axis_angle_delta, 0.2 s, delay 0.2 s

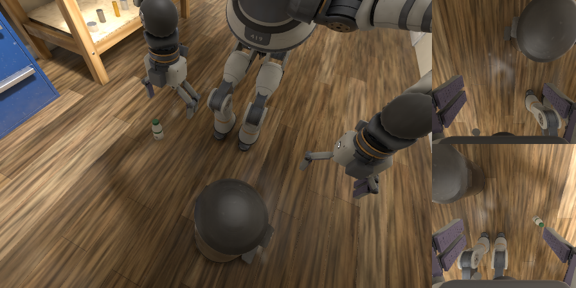R 455 -112 625, -1 0 -100, 0 -100 0, 120. L 464 336 609, -1 0 -100, 0 -100 0, 120. Camera 787 142 1046, -54 -17 -83, -43 90 9

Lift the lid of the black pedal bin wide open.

right position: 0.0 0.0 -3.0; rotation: 0.66 0.58 0.47 0.1
left position: 0.0 0.0 -3.0; rotation: -0.39 0.83 -0.41 0.1
